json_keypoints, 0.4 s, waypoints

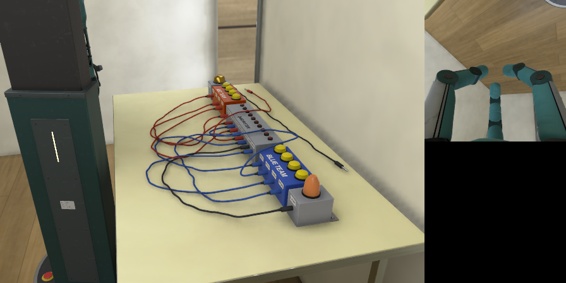R 346 123 907, 27 28 -92, -74 67 -1, 27, tips 0 -21 152, 19 11 153, -19 11 153. Base. Camera -1179 -534 1417, 89 6 -45, 6 -100 -1
{"arm": {"points": [313.8, 89.6, 1017.7, 363.2, 107.4, 907.2, 328.5, 138.6, 906.6], "thumb": [0.0, -21.2, 152.0], "index": [19.3, 11.1, 152.9], "middle": [-18.6, 10.7, 152.7]}, "base": [0.0, 0.0, 0.000]}

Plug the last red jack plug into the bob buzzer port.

{"arm": {"points": [313.9, 88.2, 1017.8, 363.6, 106.3, 907.6, 328.6, 137.5, 906.9], "thumb": [0.0, -21.6, 152.2], "index": [19.9, 10.9, 152.3], "middle": [-19.1, 11.5, 152.2]}, "base": [29.3, -2.5, -0.179]}
